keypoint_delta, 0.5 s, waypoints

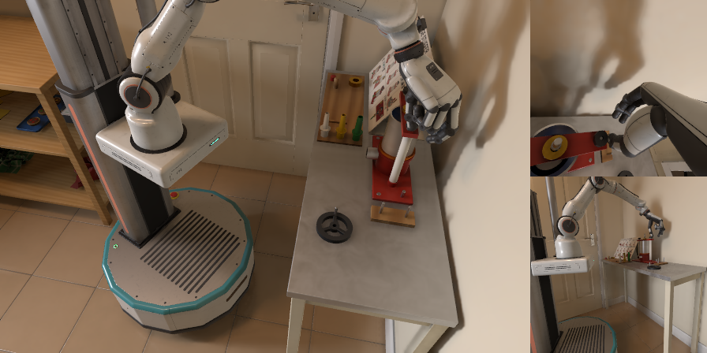R 394 595 746, 1 100 1, 71 0 -71, 36, tips 21 39 176, 33 96 178, 9 96 177, -14 57 94, -31 56 85. Base. Camera 1594, -1 71 70, 100 1 0

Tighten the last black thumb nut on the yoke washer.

R497501537496500503504500495t502494501i500501500r500501499l501500499 B500500500
